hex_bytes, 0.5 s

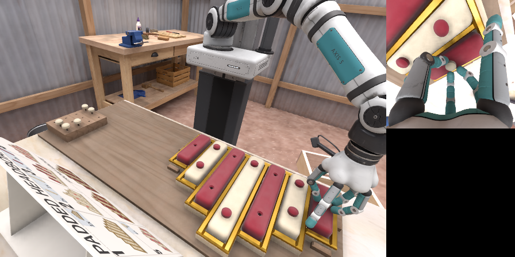R 378 396 322, 0 100 0, 84 0 -54, 26, tips 0 -21 146, 96 -31 143, 13 17 146, -12 17 146, -99 -32 141. Base. Camera 474, 5 54 84, 100 -9 0

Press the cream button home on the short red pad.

80E7DE741800800800DFB80082C8078B97C67607D47D780381C7D980D7687D3779800800800
